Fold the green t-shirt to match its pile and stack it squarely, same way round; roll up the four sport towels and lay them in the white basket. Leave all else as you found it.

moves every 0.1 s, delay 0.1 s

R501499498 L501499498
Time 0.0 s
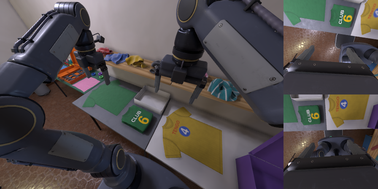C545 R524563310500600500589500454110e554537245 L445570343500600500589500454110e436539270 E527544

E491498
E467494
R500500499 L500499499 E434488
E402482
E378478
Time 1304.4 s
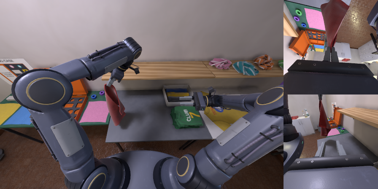C548 R558624344405526520520500598036e589552283 L450592348439579491514500401003e437543291 E500548

hold
hold
hold
hold
hold
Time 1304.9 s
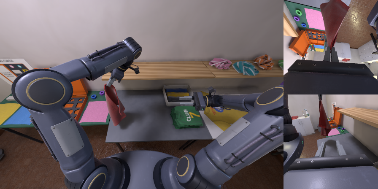C548 R558624344405526520520500598036e589552283 L450592348439579491514500401003e437543291 E500548

hold
hold
hold
hold
Re508503495
Re515505489
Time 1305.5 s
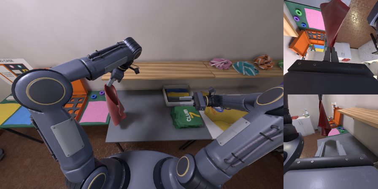C548 R558624344405526519520500598036e590553282 L450592348439579491514499401003e437543291 E500548

Re517506488 L499499498
Re516507489
Re516508489
Re516509489
Re516510489
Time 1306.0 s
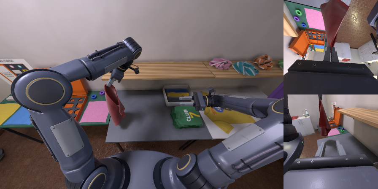C548 R558624344405526519520500598036e597556276 L450592348439579491514500401003e437543291 E500548

Re516511489
Re517512489
Re517513489
R499500499e517515488
Re518517488
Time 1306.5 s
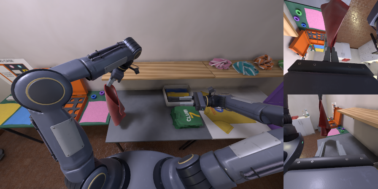C548 R558624344405526520520500598036e606561270 L450592348439579491514500401003e437543291 E500548

Re518518488
Re519520488
Re519523488
Re518525489
Re518527488
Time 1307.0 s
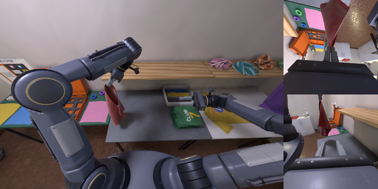C548 R558624344405526519520500598036e617574262 L450592348439579491514500401003e437544291 E500548

Re517528490
Re516530492
Re514531494
Re513533494
Re512535495
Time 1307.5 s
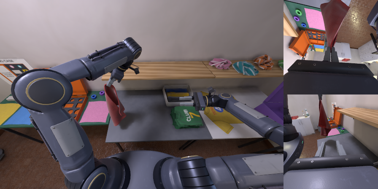C548 R558624344405526519520501598036e625591257 L450592348439579491514499401003e437544291 E500548

Re511537496
Re509538498
R499499499e507538499
R498499499e505536500
R493501499501502501500e503529499 L499500504
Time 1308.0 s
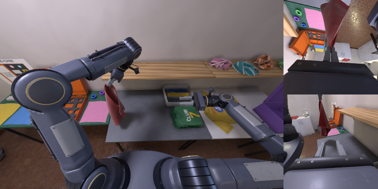C548 R558624344405526520520501598036e630611256 L450592348439579491514500401003e437543291 E500548

R485504498501503502500 L500501510501499500500e511502505
R476507498502506503500 L501501517501498499500e518505509
R469510498503508505500 L503501523500497499500e521509515
R465511498503509506500 L503501525500497499500e522510518
R464512498503509506500 L503502524501497499500e522511518
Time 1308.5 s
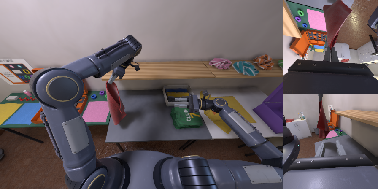C548 R546628344406519530530499595036e630620253 L451593357441580489518499402003e446547298 E500548

R465511498503509506500 L503501522501497499500e518513518
R464511498503509506500 L502501521501497499500e518514518
R464510499503509506500 L501502518501496499500e521513515
R464510499503509506500 L502501515501496499500e526513512
R465510499503509506500 L501501512500496499500e526513509
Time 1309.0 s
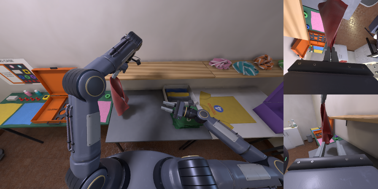C548 R529634344411507545545498590036e629630256 L453594368443581486524500403003e455552305 E500548

R465510499503510506500 L501500509500497499500e525513508
R465509500503510506500 L500500505501497500500e521510505
R465508500503509505500 L500499502501497500500e517508502
R465508500503510505500 Le510505502
R465508501504511504500
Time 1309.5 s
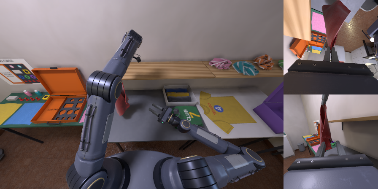C548 R508640344421494561561499579036e621649272 L454594373445582483530501405003e467558308 E500548

R465508502504511504500
R465508503504510504500
R465508503504510504500e457536533
R465507504504511503500e456525537
R465507504504511503500e453520538
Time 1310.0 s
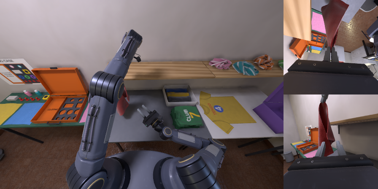C548 R491644346433484573574499567036e605667287 L454594373445582483530500405003e468558308 E500548

R466507504504510504500e453515534
R470506503504508504500e457509529
R479503502503506502500e469500524
R489501501501504501500e482497516
R496500500e493498507
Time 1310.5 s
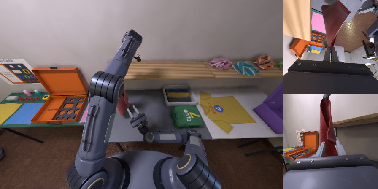C548 R474647348448474582584499554036e581673305 L454594373445582483530500405003e468558307 E500548

hold
hold
hold
hold
hold
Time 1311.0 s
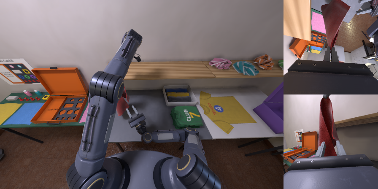C548 R474647348449475582585500553036e581673306 L454594373445582483530500405003e468558307 E500548

hold
R500499498
hold
R500500499
hold
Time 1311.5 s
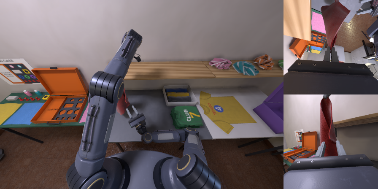C548 R474647348449475582585500553036e581673306 L454594373445582483530500405003e468558307 E500548

hold
hold
hold
hold
hold
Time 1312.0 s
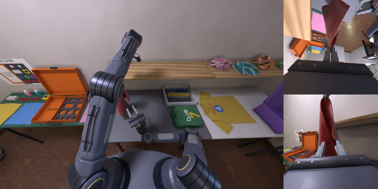C548 R474648348449475582585500553036e581673306 L454594373445582483530500405003e468558307 E500548

hold
hold
hold
R500499499
hold
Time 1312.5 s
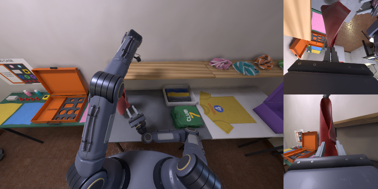C548 R474648348449475582585500553036e581673306 L454594373445582483530500405003e468558307 E500548

hold
hold
hold
hold
hold
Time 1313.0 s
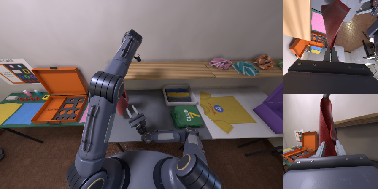C548 R474647348449475582585500553036e581673306 L454594373445582483530500405003e468558307 E500548

hold
hold
hold
hold
hold
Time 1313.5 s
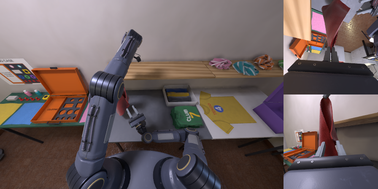C548 R474647348449475582585500553036e581673306 L454594373445582483530500405003e468558307 E500548

hold
hold
hold
hold
hold
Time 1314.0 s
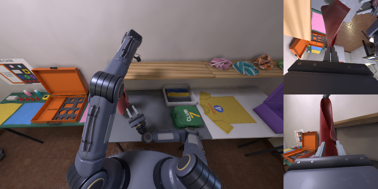C548 R474647348449475582585500553036e581673306 L454594373445582483530500405003e468558307 E500548

hold
hold
hold
hold
hold
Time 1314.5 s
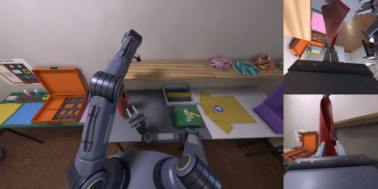C548 R474647348449475582585500553036e581673306 L454594373445582483530500405003e468558307 E500548

hold
hold
hold
hold
hold
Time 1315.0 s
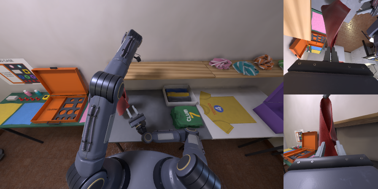C548 R474647348449475582585500553036e581673306 L454594373445582483530500405003e468558307 E500548

hold
hold
hold
hold
hold
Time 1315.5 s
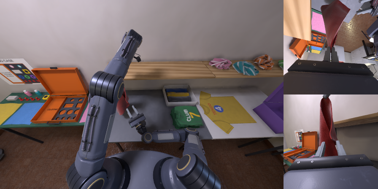C548 R474647348449475582585500553036e581673306 L454594373445582483530500405003e468558307 E500548

hold
hold
hold
hold
hold
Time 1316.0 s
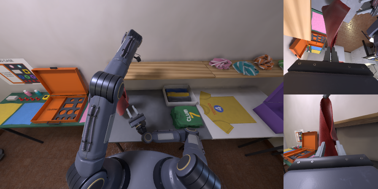C548 R474647348449475582585500553036e581673306 L454594373445582483530500405003e468558307 E500548

hold
hold
hold
hold
hold
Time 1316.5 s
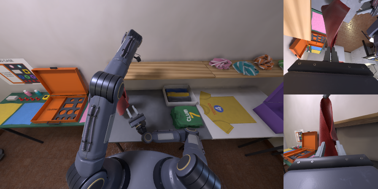C548 R474647348449475582585500553036e581673306 L454594373445582483530500405003e468558307 E500548

R498499501e499496505
R497498504e498491510
R495497508e497488512
R494496511e495487513
R494496511e495487514
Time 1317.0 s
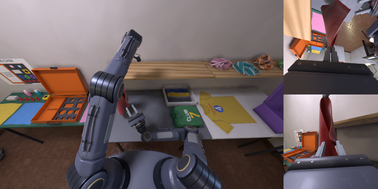C548 R473647350449475582585500553036e580670309 L454594373445582483530500405003e468558307 E500548

R494496510501500500497e495487514
R493495511501500500497e494487513
R494495511e494487512
R494496511e495486512
R494496511e494486512
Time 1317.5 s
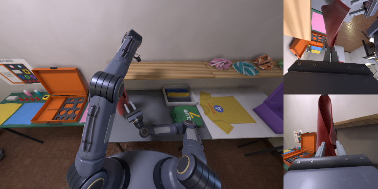C548 R470645357449474582585499553033e577661317 L454594373445582483530500405003e468558307 E500548

R495496508e495487510
R496498505e496489508
Re498492505
hold
R500499499
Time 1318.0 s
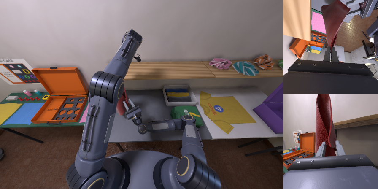C548 R468644361449474582585499553033e575657321 L454594373445582483530500405003e468558307 E500548

R500499499500500501500
hold
R500500499500500500500
hold
hold
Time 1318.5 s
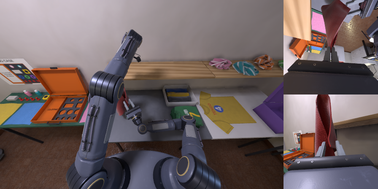C548 R468644361449474582585500553033e575657321 L454594373445582483530500405003e468558307 E500548

hold
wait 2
R499499499500500500493
hold
R500499499
hold
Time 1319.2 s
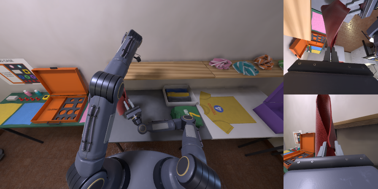C548 R468644361449474582585500553026e575657321 L454594373445582483530500405003e468558307 E500548

R500499499500500500494
hold
hold
hold
hold
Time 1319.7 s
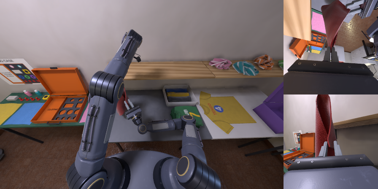C548 R468644361449474582585500553020e575657321 L454594373445582483530500405003e468558307 E500548

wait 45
R500500499500500500493
hold
hold
hold
hold
hold
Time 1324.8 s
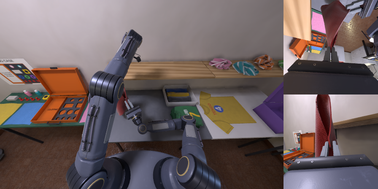C548 R468644361449474582585500553013e575657321 L454594373445582483530500405003e468558307 E500548

R500499499500500500496
hold
R499499499500500500497
hold
R500499499501500500505
